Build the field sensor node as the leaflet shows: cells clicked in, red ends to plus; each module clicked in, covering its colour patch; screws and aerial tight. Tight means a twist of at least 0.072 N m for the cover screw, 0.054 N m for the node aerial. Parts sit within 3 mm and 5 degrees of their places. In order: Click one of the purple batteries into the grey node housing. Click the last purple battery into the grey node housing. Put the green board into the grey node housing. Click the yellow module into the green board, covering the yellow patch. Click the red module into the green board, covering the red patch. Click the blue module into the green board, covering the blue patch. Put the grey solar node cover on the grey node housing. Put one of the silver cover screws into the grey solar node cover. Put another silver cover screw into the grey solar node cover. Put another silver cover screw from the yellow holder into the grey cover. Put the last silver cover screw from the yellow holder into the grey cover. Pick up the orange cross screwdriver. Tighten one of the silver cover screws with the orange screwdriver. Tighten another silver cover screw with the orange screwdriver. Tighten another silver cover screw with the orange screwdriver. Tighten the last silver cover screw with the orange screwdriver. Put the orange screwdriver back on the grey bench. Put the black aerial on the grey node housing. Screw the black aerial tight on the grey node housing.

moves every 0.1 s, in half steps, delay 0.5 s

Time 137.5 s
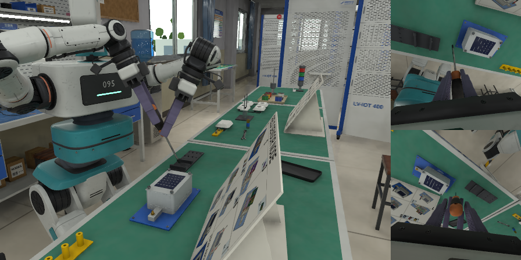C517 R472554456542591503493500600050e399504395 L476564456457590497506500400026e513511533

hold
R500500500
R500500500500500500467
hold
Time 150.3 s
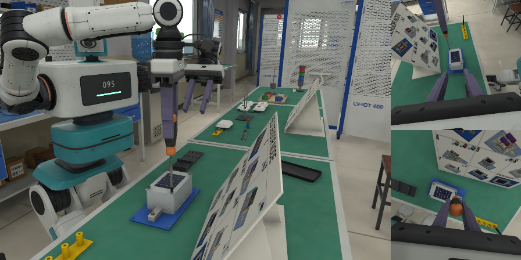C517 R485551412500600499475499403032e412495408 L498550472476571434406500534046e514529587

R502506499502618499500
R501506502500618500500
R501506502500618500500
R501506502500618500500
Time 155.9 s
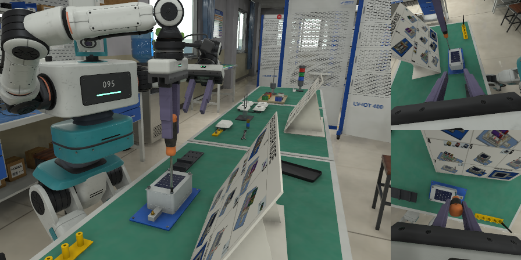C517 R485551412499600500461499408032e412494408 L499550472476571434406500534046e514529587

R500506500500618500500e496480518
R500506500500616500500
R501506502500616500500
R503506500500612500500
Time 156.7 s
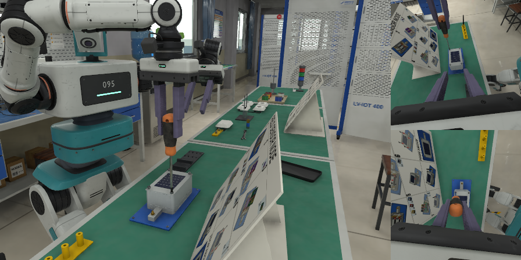C517 R485551412500600500418500558032e410487413 L499550472476571434406500534046e514529587

R501506502500542500500e508466557
R500506500500524500500
hold
hold
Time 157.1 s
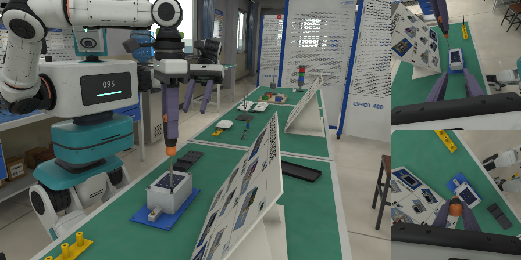C517 R485551412500600500473500596032e410485417 L499550472476571434406500534046e514529587

R502498499
R501492502500492500500
R501492502500450500500e496518468
R500494500500406500500e495536441
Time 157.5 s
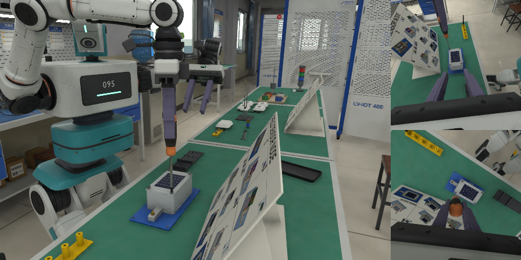C517 R485551412500600500501500600032e411479425 L499550472476571434406500534046e514529587

R499498496500390500500
R500500497500386500500
R500500500500384500500
R500500500500384500500
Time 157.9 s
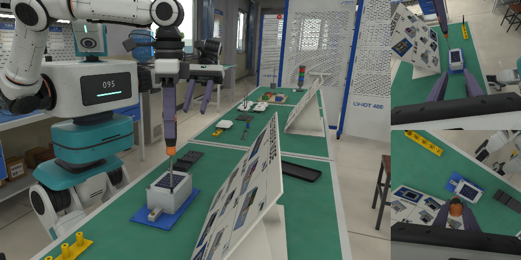C517 R485550412500600500499500600032e411479425 L499550472476571434406500534046e514529587

R500500500500386500500
R500500500500386500500
R500500500500384500500
R502500499499384498500e500508493
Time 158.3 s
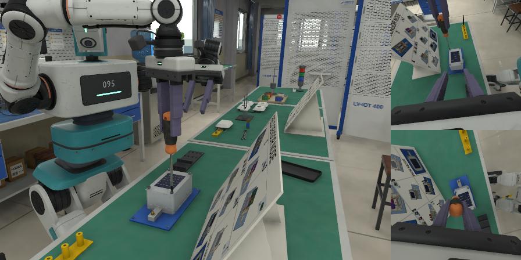C517 R485550412500600500428500569032e410486415 L499550472476571434406500534046e514529587

R500500500500384500500
R500498500500384500500
R502500499500384500500
R500500500500384500500e502512493
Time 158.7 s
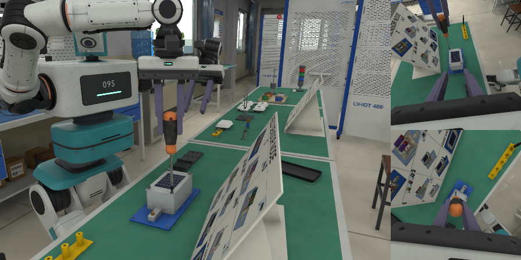C517 R485550412500600500401500487032e411490411 L499550472476571434406500534046e514529587

R500500500500386500500
R501500502500386500500
R500500500500384500500
R500500500500384500500
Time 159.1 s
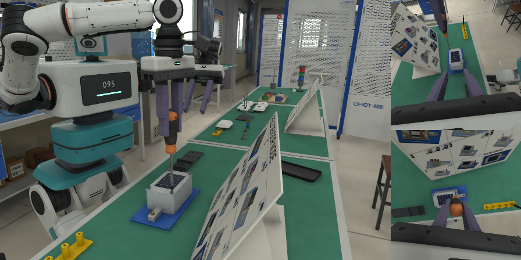C517 R485550412500600500448500415032e411493409 L499550472476571434406500534046e514529587

R501500502500384500500
R500500503498384501500e503508498
R498500501498384501500
R498500501500392500500
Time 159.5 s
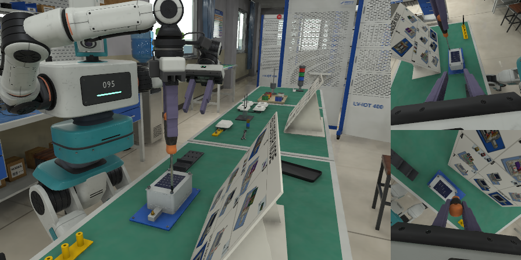C517 R486550412500600500534500406032e412497407 L499550472476571434406500534046e514529587

R500508500500434500500
R500512500500486500500
R500508500500544500500
R502506499501588502500
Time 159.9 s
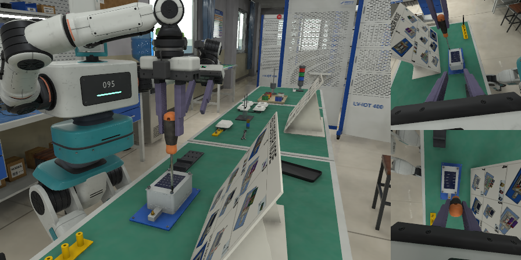C517 R486550412500600500595500468032e413500405 L499550472476571434406500534046e514529587

R502506499501606502500e498488507
R500506500500608500500
R500504500500608500500
R500504500500610500500
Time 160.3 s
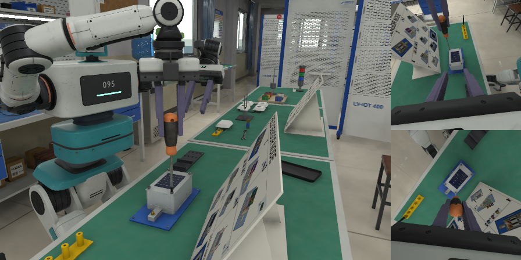C517 R485551412500600500599500517032e413502404 L499550472476571434406500534046e514529587

R500504500500610500500e492484506
R500504500500608500500
R500504500500608500500
R500504500500610500500
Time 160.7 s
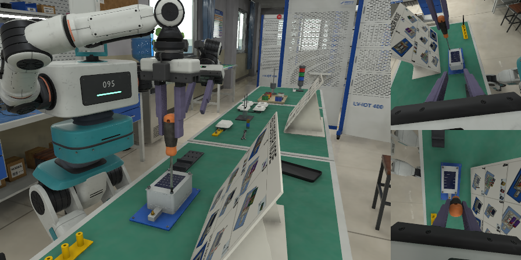C517 R486551412500600500584500446032e413499405 L499550472476571434406500534046e514529587

R500504500500610500500e494482512
R500504500500608500500
R501504502500608500500
R501504502500610500500
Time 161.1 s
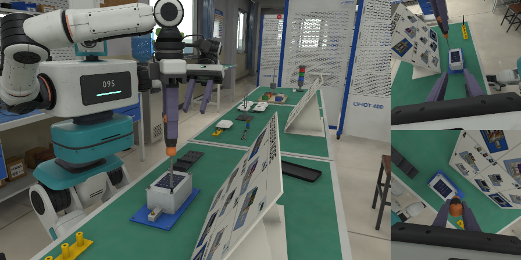C517 R485551412500600500517500401032e412496407 L498550472476571434406500534046e514529587

R500504500500610500500
R500504500502608499500
R500504500500608500500
R501504502500608500500
